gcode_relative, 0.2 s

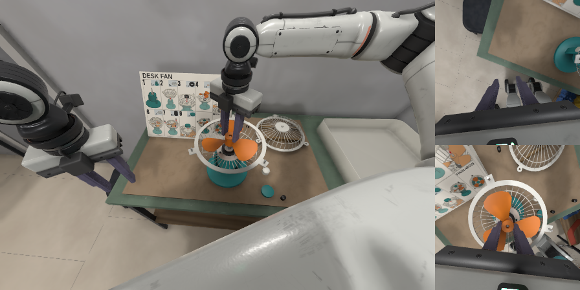R 428 -182 232, 0 0 -100, -89 -46 0, 34. L 387 156 221, 0 0 -100, 7 -100 0, 49. Base. Head -21 51. Camera 141 -27 581, 58 -22 -78, -36 -93 0

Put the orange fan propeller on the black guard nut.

T1 G91 G1 X0.0 Y0.1 Z-5.2 A0.0 B0.0 C0.0 S23.7
